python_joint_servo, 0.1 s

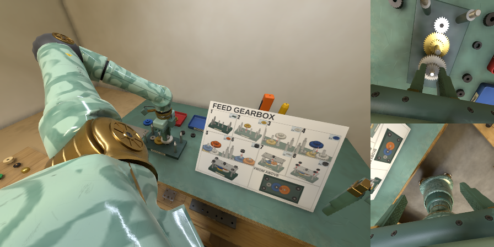R joints 123 18 -96 107 -101 102 -126, 411 -26 249, 0 0 -100, 0 -100 0, 110. L joints 45 114 -68 121 111 -65 -22, 270 526 75, 0 1 -100, 77 64 0, 26. Torso joints 277. Base. Head 62 39. Camera 131 76 524, 37 69 -63, 88 -47 0
right.servo_j([2.148, 0.319, -1.683, 1.863, -1.755, 1.788, -2.193])
right.gripper.move(0.110)
left.servo_j([0.794, 1.995, -1.179, 2.112, 1.930, -1.131, -0.392])
left.gripper.move(0.026)
torso.move(0.277)
base.move(0.000, 0.000, 0.000)
head.move(1.082, 0.677)

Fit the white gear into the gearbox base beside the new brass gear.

right.servo_j([2.148, 0.318, -1.683, 1.862, -1.755, 1.788, -2.193])
left.servo_j([0.778, 1.961, -1.211, 2.094, 1.873, -1.086, -0.386])
left.gripper.move(0.000)
